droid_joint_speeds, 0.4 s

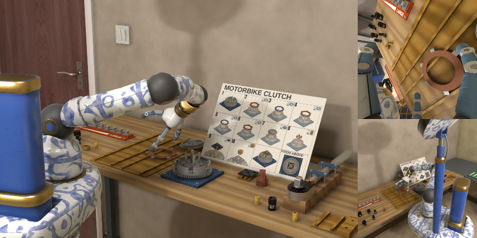R joints 84 69 70 91 -20 64 89, 501 -188 83, 23 68 -70, -23 -66 -71, 142, tips 0 -88 143, 76 44 143, -76 44 143. Torso joints 537. Base. Camera -1280 -765 693, 92 25 -28, 26 -96 0

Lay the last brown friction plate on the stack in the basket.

[-0.04, 0.07, -0.01, -0.03, 0.02, -0.02, -0.03, 0.00, 0.000, 0.000, 0.000, 0.000, 0.000, 0.000, 0.000, 0.000, 0.000, 0.000, 0.000, 0.000, 0.000]
